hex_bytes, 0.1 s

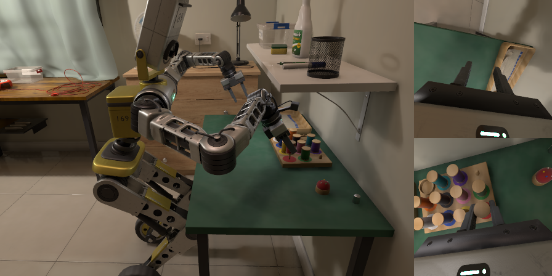R 279 425 830, 58 82 -1, -2 0 -100, 29. L 158 382 1306, 42 91 -3, 90 -42 -6, 49. Base. Camera 1212, -1 42 91, 100 3 0

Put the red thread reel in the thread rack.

7E97FB820800800800FFF8008008008008008008D8800800800
